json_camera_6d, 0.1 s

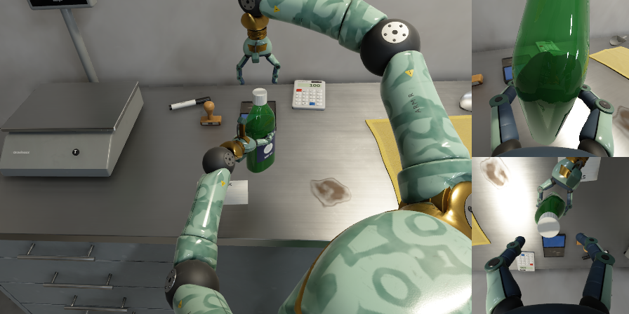R 48 -165 748, 7 73 68, -100 2 8, 58, tips 0 -35 96, 0 34 97. L 56 -62 838, 53 -43 73, 85 32 -43, 47, tips 0 31 96, 0 -27 96. Camera 638, -7 -73 -68
{"right": {"position": [0.048, -0.165, 0.748], "rotation": [-0.042, 0.682, -0.731, -0.997, 0.019, 0.075], "gripper": 0.058, "thumb": [0.000, -0.035, 0.096], "index": [0.000, 0.034, 0.097]}, "left": {"position": [0.056, -0.062, 0.838], "rotation": [0.046, -0.845, -0.533, 0.848, 0.315, -0.427], "gripper": 0.047, "thumb": [0.000, 0.031, 0.096], "index": [0.000, -0.027, 0.096]}}

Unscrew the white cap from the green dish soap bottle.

{"right": {"position": [0.051, -0.155, 0.756], "rotation": [-0.042, 0.681, -0.731, -0.997, 0.019, 0.075], "gripper": 0.059, "thumb": [0.000, -0.035, 0.096], "index": [0.000, 0.035, 0.097]}, "left": {"position": [0.057, -0.062, 0.841], "rotation": [0.047, -0.846, -0.532, 0.847, 0.316, -0.427], "gripper": 0.033, "thumb": [0.000, 0.009, 0.092], "index": [0.000, 0.007, 0.084]}}
